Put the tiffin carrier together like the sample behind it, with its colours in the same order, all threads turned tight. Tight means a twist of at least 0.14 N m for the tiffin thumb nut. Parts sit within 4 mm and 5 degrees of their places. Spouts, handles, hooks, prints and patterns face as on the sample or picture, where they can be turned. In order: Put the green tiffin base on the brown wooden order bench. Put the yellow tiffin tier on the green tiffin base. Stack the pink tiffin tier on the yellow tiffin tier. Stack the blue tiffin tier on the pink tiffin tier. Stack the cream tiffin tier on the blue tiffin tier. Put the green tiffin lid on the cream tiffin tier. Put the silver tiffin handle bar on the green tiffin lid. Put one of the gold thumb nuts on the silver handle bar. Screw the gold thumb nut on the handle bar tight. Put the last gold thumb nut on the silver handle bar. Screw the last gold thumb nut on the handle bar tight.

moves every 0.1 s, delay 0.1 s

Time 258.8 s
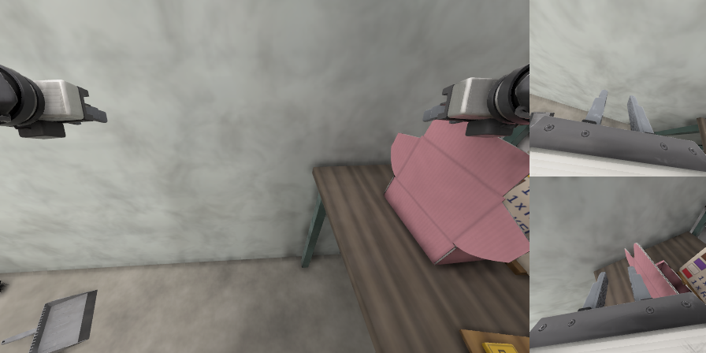C542 R584545341514558580598500483036e622556260 L418545342486557581599500517036e373527250 E500542

hold
hold
hold
R502487500500500500504
R506475498500501500500
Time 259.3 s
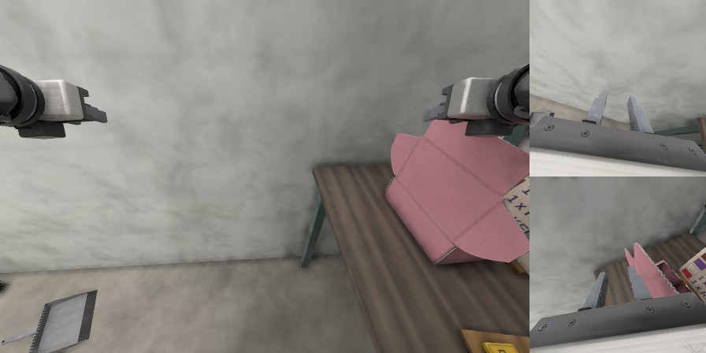C542 R585543341514558580598500482040e621556261 L418545342486557581599500517036e372527250 E500542

R519471493500502500500
R532474488500502500500
R540484485500502500500
R542494485500502500500e514492460
R542498485e505510471
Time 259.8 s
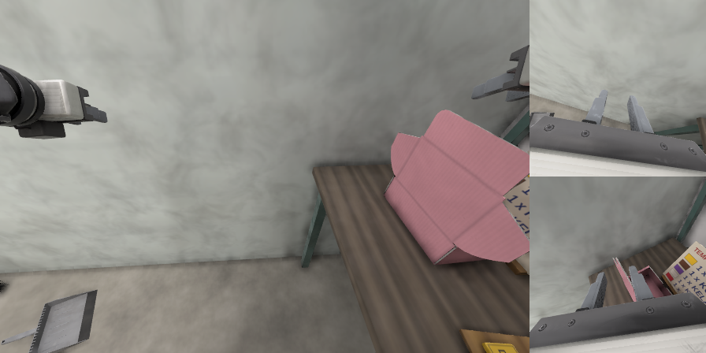C542 R601532335517558580598500479040e627549250 L418545342486557581599500517036e372527250 E500542

R543499484500502499500e497525485
R546501483500503500500e493529491
R550501482500503500500
R551501481500503500500
R551500481
